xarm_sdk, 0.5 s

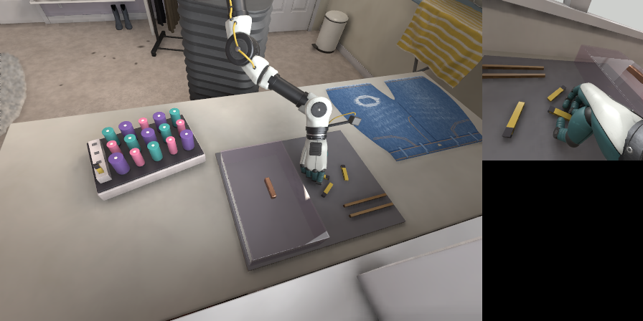R 470 -614 9, 34 -2 -94, -6 -100 0, 11, tips 17 29 107, 18 65 108, 6 44 74, -10 40 66, -22 39 60. Base. Camera 264 -1056 621, -8 57 -82, 97 24 8
arm.set_servo_cartesian([470.0, -614.2, 8.6, -179.9, -19.9, -3.5])
arm.set_gripper_position(93)
arm.move_thumb(17.4, 28.7, 106.7)
arm.move_index(17.6, 64.8, 108.2)
arm.move_middle(6.4, 43.8, 73.9)
arm.move_ring(-9.8, 40.1, 66.0)
arm.move_little(-21.6, 38.8, 59.8)
base.move(0.0, 0.0, 0.0)

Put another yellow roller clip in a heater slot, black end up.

arm.set_servo_cartesian([469.2, -613.9, 2.6, -179.9, -20.0, -3.5])
arm.set_gripper_position(2)
arm.move_thumb(17.6, 33.9, 106.6)
arm.move_index(19.0, 54.1, 108.3)
arm.move_middle(6.4, 43.9, 74.1)
arm.move_ring(-9.9, 40.4, 65.6)
arm.move_little(-21.4, 38.8, 59.9)
base.move(-0.2, -0.1, 0.0)
